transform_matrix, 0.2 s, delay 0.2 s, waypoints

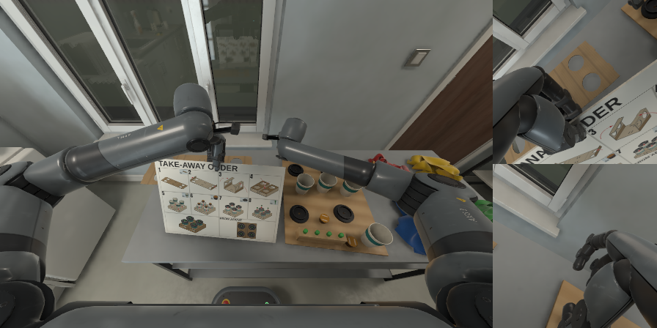R 665 -154 132, 0 0 -100, 98 -17 0, 28, tips 18 16 107, 27 77 109, 6 44 75, -13 40 67. L 470 91 259, -35 4 -94, -93 9 35, 0, tips 16 -38 123, 24 -53 124, 6 -53 125, -13 -53 121. Base. Head 0 49. Camera 129 0 654, 66 0 -75, 0 -100 0
right matrix: 0.175 0.985 0.000 0.665 0.985 -0.175 -0.005 -0.154 -0.005 0.001 -1.000 0.132; gripper: 0.028; thumb: 0.018 0.016 0.107; index: 0.027 0.077 0.109; middle: 0.006 0.044 0.075; ring: -0.013 0.040 0.067
left matrix: -0.096 -0.933 -0.347 0.470 -0.995 0.090 0.035 0.091 -0.002 0.349 -0.937 0.259; gripper: 0.000; thumb: 0.016 -0.038 0.123; index: 0.024 -0.053 0.124; middle: 0.006 -0.053 0.125; ring: -0.013 -0.053 0.121
base: 0.000 0.000 0.000
head: 0.001 0.849

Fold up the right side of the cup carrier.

right index: 0.026 0.077 0.109; ring: -0.013 0.041 0.067
left matrix: -0.094 -0.937 -0.336 0.467 -0.996 0.087 0.035 0.099 -0.004 0.338 -0.941 0.305; thumb: 0.019 -0.057 0.116; index: 0.023 -0.043 0.121; middle: 0.006 -0.047 0.122; ring: -0.013 -0.050 0.119
base: 0.000 0.000 -0.001
head: -0.001 0.850
